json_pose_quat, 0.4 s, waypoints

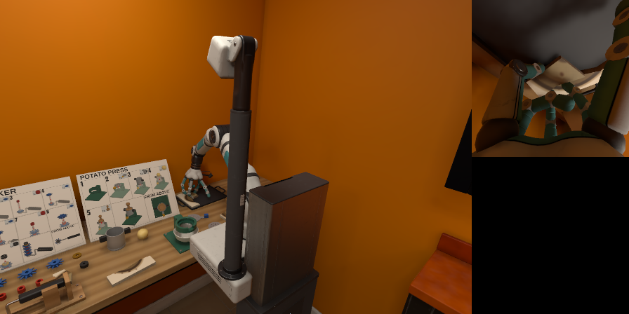R 697 -80 29, -6 23 -97, -21 95 24, 46, tips 0 -29 148, 112 -37 129, 17 25 148, -18 27 149, 20 6 93. Base. Camera -554 590 767, 74 -59 -34, -61 -79 5
{"arm": {"position": [0.697, -0.080, 0.029], "rotation": [0.015, 0.108, -0.987, -0.118], "gripper": 0.046, "thumb": [0.000, -0.029, 0.148], "index": [0.112, -0.037, 0.129], "middle": [0.017, 0.025, 0.148], "ring": [-0.018, 0.027, 0.149], "little": [0.020, 0.006, 0.093]}, "base": [0.000, 0.000, 0.000]}

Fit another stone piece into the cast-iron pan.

{"arm": {"position": [0.697, -0.080, 0.028], "rotation": [0.016, 0.108, -0.987, -0.117], "gripper": 0.057, "thumb": [0.000, -0.037, 0.146], "middle": [0.021, 0.030, 0.148], "ring": [-0.022, 0.031, 0.149], "little": [0.020, 0.007, 0.093]}}
